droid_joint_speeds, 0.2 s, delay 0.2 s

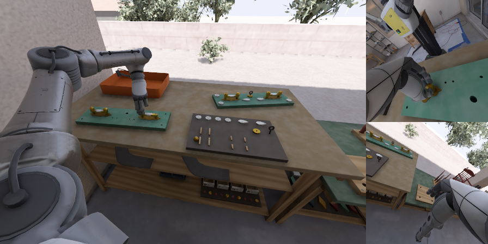R joints 16 136 -14 127 110 -36 35, 502 -450 255, 0 0 -100, 100 0 0, 104, tips 9 -10 133, 25 112 135, 7 113 135, -11 113 131. L joints 81 77 -87 68 134 -105 -126, 557 530 66, 0 0 -100, 69 72 0, 12, tips 16 -36 134, 26 -64 136, 7 -64 135, -11 -47 60. Torso joints 571. Base. Head 29 39. Camera 129 43 482, 68 38 -63, 49 -87 0

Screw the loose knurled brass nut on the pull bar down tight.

[-0.01, 0.00, -0.01, 0.01, -0.01, 0.02, 0.01, 0.00, 0.000, 0.000, 0.000, 0.000, 0.000, 0.000, 0.000, 0.000, 0.000, 0.000, 0.000, 0.000, -0.07, 0.36, -0.01, 0.27, 0.33, 0.77, 1.09, 0.86, 0.000, 0.000, 0.000, 0.000, 0.000, 0.000, 0.000, -0.006, 0.001, 0.000, 0.000, 0.000, 0.005, 0.000, 0.000, 0.00, 0.00, 0.00]
